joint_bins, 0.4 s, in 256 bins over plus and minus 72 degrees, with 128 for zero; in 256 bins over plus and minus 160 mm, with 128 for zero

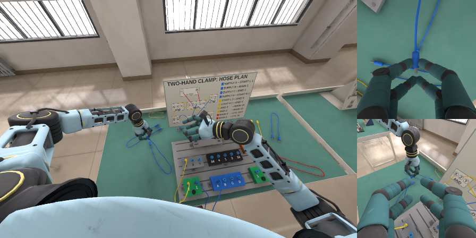R joints 17 33 -38 125 63 -56 65, 402 34 326, 22 84 -50, 97 -25 0, 13, tips 19 -15 131, 19 14 131, -19 15 131, -19 -15 131. L joints 61 55 -96 88 77 -59 5, 442 288 95, -3 -7 -100, -86 52 -1, 5, tips 19 9 130, 19 -12 131, -19 -5 130, -19 5 130. Torso joints 887. Base. Camera 125 14 766, 58 11 -81, 18 -98 0

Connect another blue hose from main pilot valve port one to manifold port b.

132 105 113 99 115 139 121 32 128 128 128 128 128 128 128 128 128 128 128 128 133 130 138 138 141 119 151 0 128 128 128 128 128 128 128 128 128 128 128 128 128 128 128 128
